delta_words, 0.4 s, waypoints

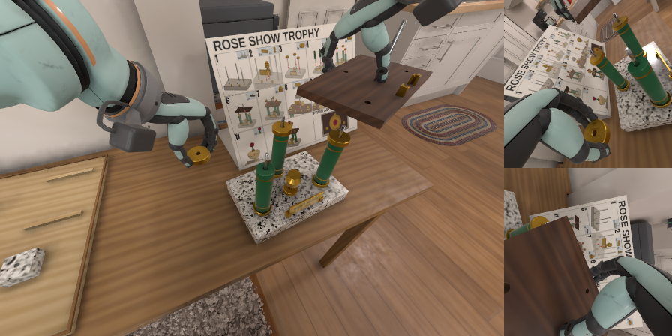R 168 119 322, 41 89 18, -67 16 73, 72, tips 13 -2 104, 20 83 105, 5 83 105. L -87 208 228, 1 100 2, -54 3 -84, 30, tips 13 -14 105, 20 -56 105, 5 -57 106. Base. Head 0 21. Camera 369, 0 74 68, 100 0 0

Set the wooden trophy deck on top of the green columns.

R up 1 tipaway 0 close 14t499514501i499491501m500493500 L right 72 up 48 near 19 tipaway 0 close 16t501490499i500505498m499506498 B500500500
